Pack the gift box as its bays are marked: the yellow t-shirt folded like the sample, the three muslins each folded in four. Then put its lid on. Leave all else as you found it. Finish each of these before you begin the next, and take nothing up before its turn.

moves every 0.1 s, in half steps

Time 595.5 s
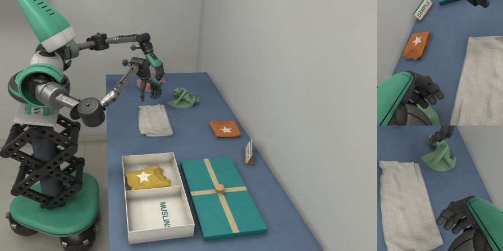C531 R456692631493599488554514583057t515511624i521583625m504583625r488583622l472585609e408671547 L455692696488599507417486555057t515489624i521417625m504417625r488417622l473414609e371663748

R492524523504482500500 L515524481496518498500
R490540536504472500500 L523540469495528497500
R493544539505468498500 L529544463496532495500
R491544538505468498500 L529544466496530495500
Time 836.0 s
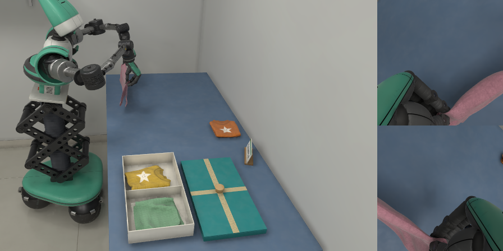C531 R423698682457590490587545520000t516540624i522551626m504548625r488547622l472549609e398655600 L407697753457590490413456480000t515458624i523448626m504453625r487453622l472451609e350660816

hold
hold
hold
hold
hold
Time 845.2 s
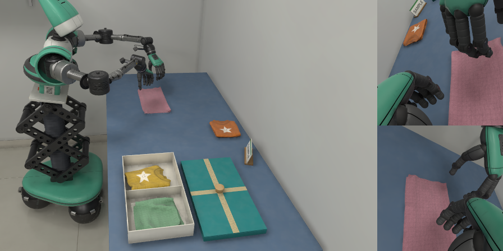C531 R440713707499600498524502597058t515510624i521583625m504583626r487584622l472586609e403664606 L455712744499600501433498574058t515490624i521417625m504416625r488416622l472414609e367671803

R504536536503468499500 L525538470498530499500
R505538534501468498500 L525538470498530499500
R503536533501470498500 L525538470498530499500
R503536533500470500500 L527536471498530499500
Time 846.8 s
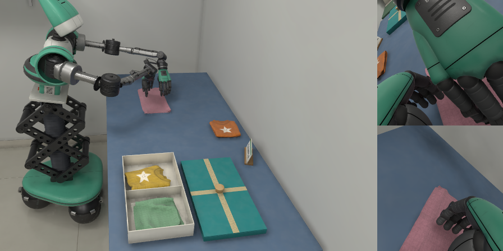C531 R442732723500600499474501596058t515510624i521583625m504583626r487584622l472586609e410677628 L467731730499600499474501597058t515490624i521417625m504416625r488416622l472414609e384679773

R503536499 L503536499
R502534501502502501500 L504534500499500497500
R504534502 L504534500
R504532502 L504532502
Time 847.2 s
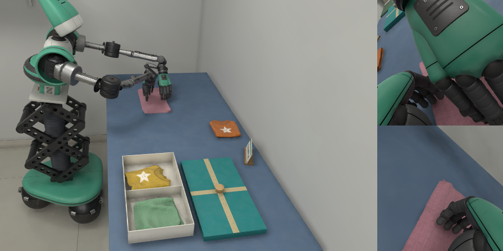C531 R443739723499600500474500597058t515510624i521583625m504583626r487584622l472586609e410680629 L468738730500600499474501597058t515490624i521417625m504416625r488416622l472414609e384682771

R502522501 L502520501
hold
hold
hold
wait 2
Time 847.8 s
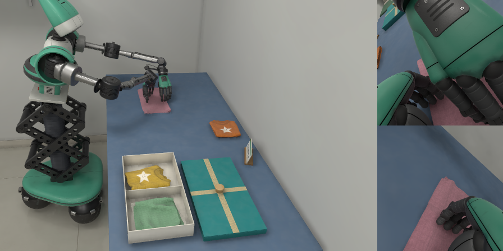C531 R443741723500600500475500597058t515510624i521583625m504583626r487584622l472586609e410681630 L468740730501600499474501597058t515490624i521417625m504416625r488416622l472414609e384683769

R500504500 L500502500
R498506499 L500506500
R498510499 L498508499
R500508500 L498510499
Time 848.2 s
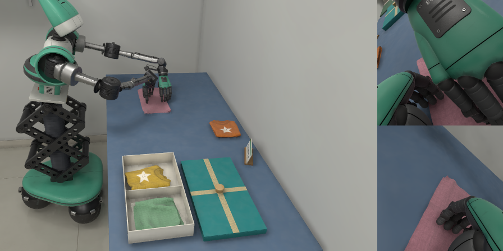C531 R443742723500600500475500597058t515510624i521583625m504583625r487584622l472586609e410682630 L468741730501600499474502597058t515490624i521417625m504417625r488416622l472414609e384683769

R500510500
L499510502
R501510498m500501500 Lr500501500
hold
Lt500499500m500499501
Rm500501500
Rt500501500
Lt501499501
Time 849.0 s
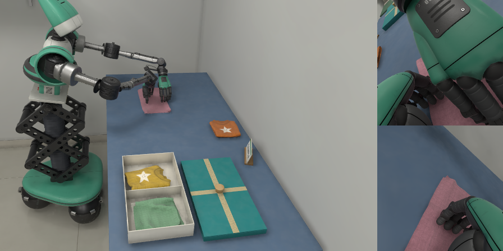C531 R443742723500600500475500597058t515510624i521583625m504583625r487584622l472586609e410682630 L468741730501600499474501597058t514490624i521417625m504417625r488416622l472414609e384683769

Rm500502501
Rt501501500
L500510500
L500510500502500501500
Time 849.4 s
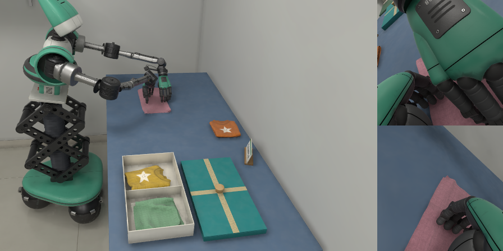C531 R443742723500600500475500597058t515510624i521583625m504583625r487584622l472586609e410682630 L468741730501600500474501597058t514490625i521417625m504417625r488416622l472414609e384683768

Ri500501500
hold
Rt500501501 Lm499499501
Ri501500500
Rm501502501 Lt502499499
Lm500498501
Ri499500500 Li500499500
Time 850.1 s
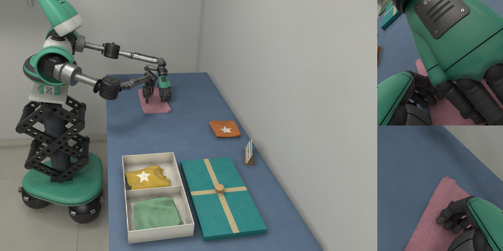C531 R443742723500600500475500597058t515510625i522584625m504584625r487584622l472586609e410682630 L468741730501600500474501597057t516489624i521417625m504417625r488416622l472414609e384683768

Ri499500500m500501501 L501510503
R500512500498500499500
R500510500i500498500m499500500r500497500l500497500 Lt500501500
Rt500506499i500496500m500498500r500494500l500494500
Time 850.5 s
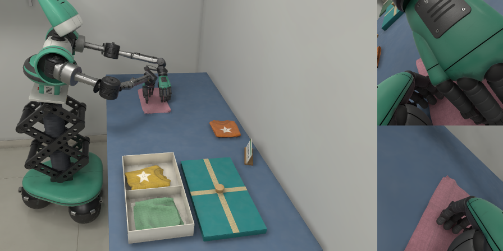C531 R443742723501600500475500597059t515510625i521583625m504583625r487584622l472585609e410682630 L468741730501600499474501597057t516489624i521416625m504417625r488416622l472414609e384683768

R501510498t500511499i500494500m500497500l500495500 L499512502t499501501
Rr500496500l500497500
Ri500495500m500496500r500496500l500496500
Rt500503500i500496500m500496500r500495500l500495500 L501512503t499501500
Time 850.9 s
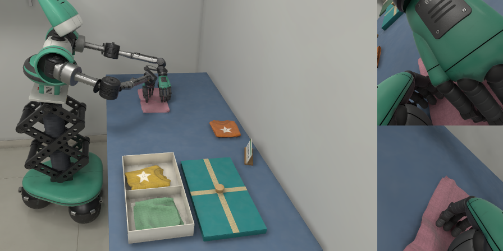C531 R443742723501600500475500597046t515519624i521579625m504580625r487577622l472579609e410682630 L468741730501600500474501597057t516489625i521416625m504417625r488416622l472414609e384683769

Rt500501500i500496500m500496500r500495500l500495500 Lm500498500
Rm500497500r500496500l500496500
Ri500497500m500497500r500497500 Lt499500500i500501500m500499500r500501500l500501500
Rt501513498i500491499m500495499r500497500l500498500 Lt499496500i500505500m500504500r500505500l500505500
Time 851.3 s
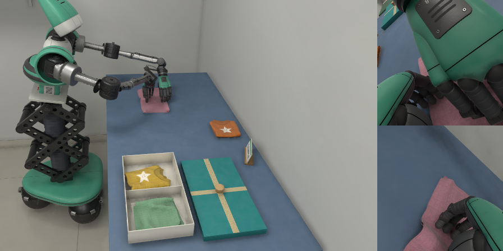C531 R443742723501600500475500597042t515519624i521576625m504576625r487572622l472574609e410682630 L468741730501600500474500597058t515489624i521416625m504417625r488416622l472414609e384683768

R501510498t503527493i500484497m500491498l500498500 Lt500495500m500505500
Rt504539485i500477494m500487497r500497500l500497500 L501512503499500502500i500505500r500505500l500505500
R501510498t504532486i500480494m500488497r500496500l500495500 Li500505500m500505500r500505500l500505500
Rt502519491i499485495m500490498r500494500l500494500 L499510502t500495500i500505500m500505500r500505500l500505500
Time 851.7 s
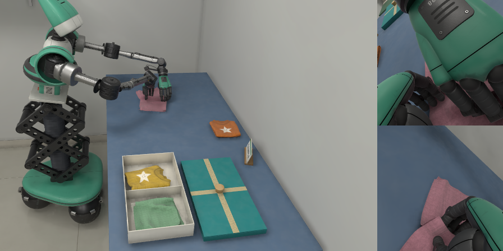C531 R443743723501600500475500597000t516547616i521561623m504564622r487568622l472570609e410682630 L468741730501600500474501597051t515487624i521421625m504421625r488423622l472421609e384683768

R501510498i499484495m500492499r500493500l500493500 Li500505500m500505500r500505500l500505500
Rt503515493i499483495m500492499r500494500l501494500 Lt500495500i500505500m500505500r500505500l500505500
Rt503517492i500482494m500492498r500495500 Lt500495500i500505500m500504500r500505500l500505500
Rt503518491i499481493m500491498r500496500l500496500 Lt500495500i500505500m500505500r500505500l500505500
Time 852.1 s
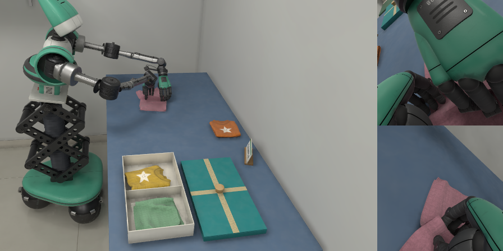C531 R443742723501600500475500597000t516547617i521561624m504561623r487561622l472563609e410682630 L468741730501600500474501597043t515484624i521426625m504427625r488428622l472427609e384683768

Rt503519490i499480493m501491497r500496500l500497500 Lt500495500i500505500m500504500r500505500l500505500
Rt503520490m501490497l500497500 L500512500t500495500i500505500m500504500r500505500l500505500
Rt503521489i499479492m501490496r500497500l500497500 Lt500494500i500505500m500504500r500505500l500505500
R501512498t503522488i499478491m500489496r500497499l500497500 Lt500494500i500505500m500504500r500505500l501506500
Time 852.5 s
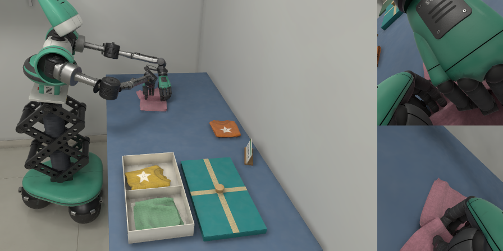C531 R443742723501600501475500597000t517547618i521560625m504560624r487558622l472559609e410682630 L468741730501600500474501597033t514480625i521432625m504433625r488435622l472434609e384683768

Ri499478491 Lt501494500i500505500m500504500r500505500l501506500
R501512498 Lt501494500i500505500m500504500r500505500l500506500
Rt502523487m501488495r500497500l500499500 L501510503t500494500i500505500m500504500r500505500l500505500
Rt502524487 Lt500494500i500505500m500504500r500505500l500505500
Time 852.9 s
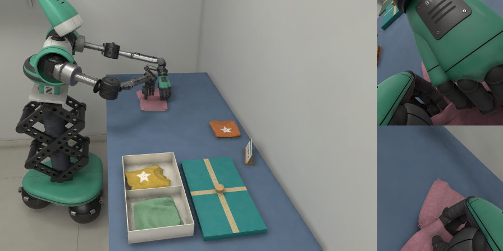C531 R443742723501600500475500597000t518547619i525559625m504560625r487556622l472557609e410682630 L468741730501600500474501597023t515475625i521437625m504437625r488440622l472440609e384683768

R499510497i495478491l500499500 Lt500494500i500505500m500504500r500505500l500506500
Rm500488495 Lt499494500i500505500m500504500r500505500l500506500
R499512497m500487494r501498499l500499500 Lt499494500i500506500m500504500r500505500l500506500
Rt502526486m499486494r501498499l500498500 Lt499494500i500506500m500504501r500505500l500505500
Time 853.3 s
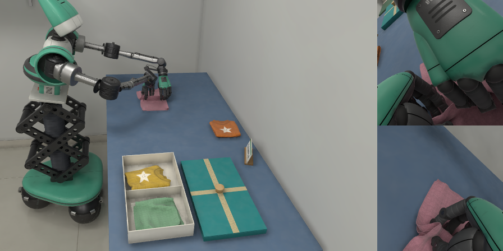C531 R443742723501600500475500597000t518546619i530556625m505561626r487554622l472556609e410682630 L468741730501600500474501597010t516468625i521443626m504442625r488447622l472448610e384683768

Lt499493499i500506499m500504500r500505500
Rr500498500 Lt499493499i500506499m500505500r500504500
Rt503526485m501485494 Lt499493500i500506499m500505500
R501510498 Lt499499500m500505500
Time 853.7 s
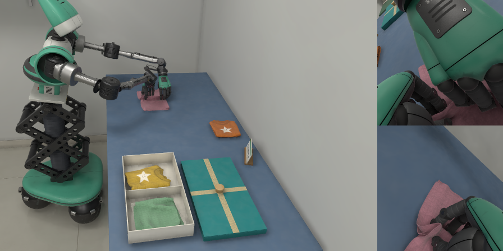C531 R443742723501600500475500597000t518546620i530557625m503560626r487554622l472554609e410682630 L468741730501600499474501597002t516464625i522448626m504447626r488452622l472451609e384683768

R501512498r500498499 L502512501m500506499
R501512498t503527485i490480491 Lt500485495i498508497m500504498
Lt502468487i497515493m501507495
Ri493478490l500499500 Lt504456477i497523489m501510494
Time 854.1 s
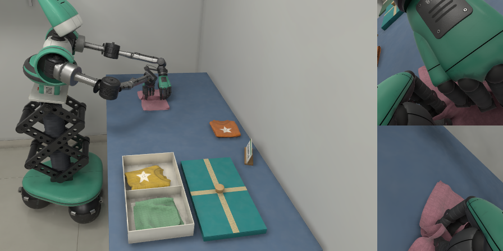C531 R443742723501600500475500597000t513548619i518560626m503559626r487552622l472554609e410682630 L468741730501600500474501597000t516464625i520449626m504449626r488453622l472451609e384683768

Rt507526485i501473488m502485493r500498500 L501510503t505455475i498525487m501512493
Rt507526485
hold
R499510497i498473488l500499500 L499512502
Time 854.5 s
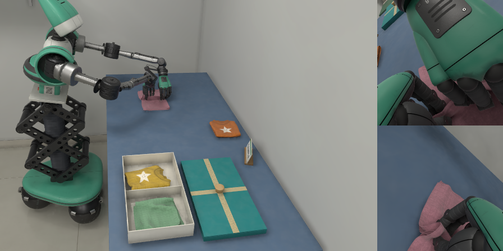C531 R443742723501600500475500597000t516548620i522560626m505559626r487552622l472553609e410682630 L468741730501600499474501597000t517462625i522448626m507449626r488453622l472451609e384683768

hold
R499512497 Lt504457475
hold
L499510502
hold
R501510498 L499512502
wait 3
R499512497
hold
hold
R501510498
hold
hold
R501494498 L499494502
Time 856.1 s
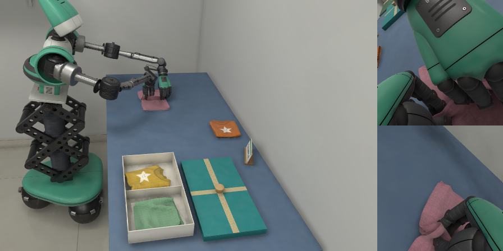C531 R443742723501600500475500597000t515548620i521560626m504559626r487551622l472552609e410682630 L468741730501600499474501597000t517462625i522448626m507449626r488453622l472451609e384683768

R499478497 L499478502
R500464500 L502464501
R498456499 L500458500
R498456499 L498456499
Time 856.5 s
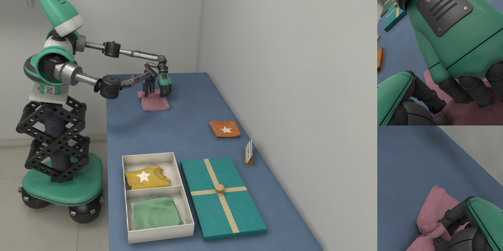C531 R443736723501600500475501597000t515548620i521560626m504559626r487551622l472552609e410680629 L468735730500600499474501597000t517462625i522448626m507449626r488453622l472451609e384681771

R498458499 L498456499
R499456502 L498456499
R500452500e503474499 L500454500
R498450499499500502500e503472499 L498452499
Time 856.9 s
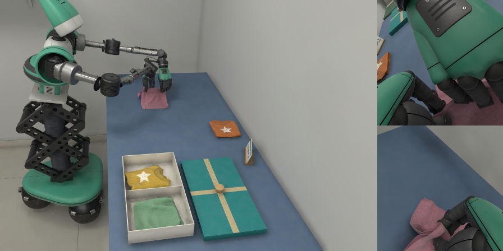C531 R443727723501600499475501597000t515548620i521560626m504559626r487551622l472552609e410676628 L468726730501600500474501597000t517462625i522448626m507449626r488453622l472451609e384678773

R495450497e502474496 L496450498
R494452499 L496450498
R497450501 L498450499
R498452499 L497450501
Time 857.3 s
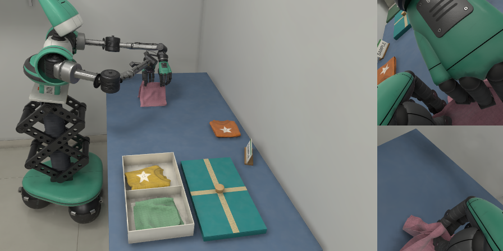C531 R442717723500600499475501597000t515548620i521560626m504559626r487551622l472552609e411671628 L468716730501600499474501597000t517462625i522448626m507449626r488453622l472451609e384674774

R498450499 L497452501
R496450498 L496450498
R496450498 L497450496
R495452497 L496454498e501472503
